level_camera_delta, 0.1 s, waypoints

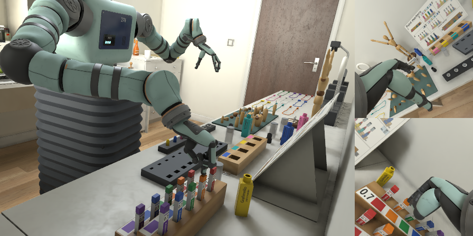R 82 269 509, 15 98 -9, 82 -17 -55, 0, tips 18 37 68, 15 39 104, 5 37 62. L 148 129 1242, 0 100 -1, -91 0 40, 81, tips 13 10 103, 18 -89 104, 3 -90 105. Base. Camera 396, 3 29 96, 100 -10 0

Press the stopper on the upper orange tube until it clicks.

R503496500501500503500t501501501i499504501m500500500 L503501496500500500500t500500500m500500500 B501500500
